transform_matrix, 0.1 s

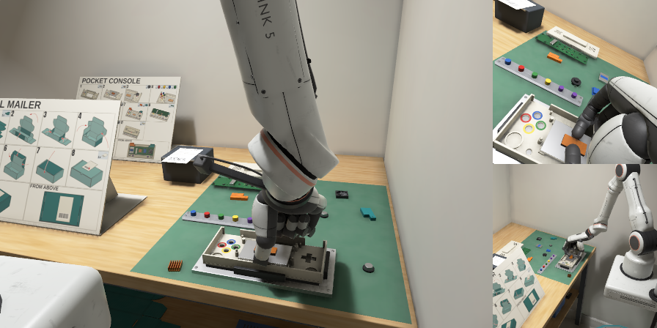R 471 -212 825, 4 20 -98, 100 -9 2, 3, tips 25 49 155, 26 82 157, 9 64 89, -14 60 80, -31 59 73. Base. Camera -42 -303 1199, 91 21 -36, 21 -98 -4
matrix: 0.083 0.996 0.042 0.471 0.976 -0.090 0.197 -0.212 0.200 0.024 -0.979 0.825; gripper: 0.003; thumb: 0.025 0.049 0.155; index: 0.026 0.082 0.157; middle: 0.009 0.064 0.089; ring: -0.014 0.060 0.080; little: -0.031 0.059 0.073
base: 0.000 0.000 0.000

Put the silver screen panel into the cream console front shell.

matrix: 0.083 0.996 0.043 0.471 0.976 -0.090 0.197 -0.212 0.200 0.026 -0.979 0.825; gripper: 0.000; thumb: 0.026 0.049 0.155; index: 0.026 0.081 0.157; middle: 0.009 0.064 0.090; ring: -0.014 0.061 0.079; little: -0.030 0.059 0.073
